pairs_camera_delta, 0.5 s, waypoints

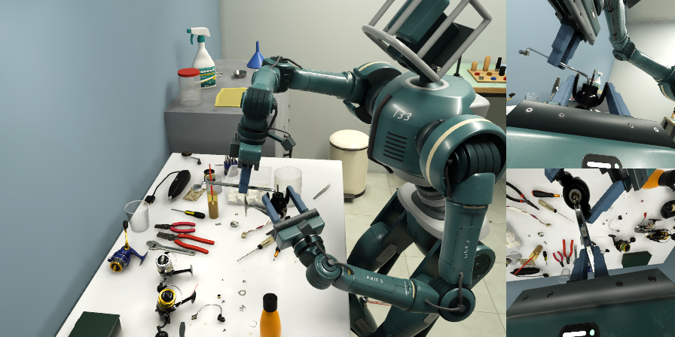R -23 41 1096, -16 88 45, 0 46 -89, 12. L 60 66 1107, -44 -75 49, 89 -31 32, 56. Base. Camera 1609, -2 -87 -49

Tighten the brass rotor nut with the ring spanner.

R: position x=+0 y=+1 z=+3 rotation rx=+0.1 ry=+1.7 rz=-0.2 grip=-12 | L: position x=+3 y=+0 z=+1 rotation rx=+0.1 ry=+0.2 rz=+0.2 grip=-9 | base forward=+0 left=+0 turn_left=+0.0
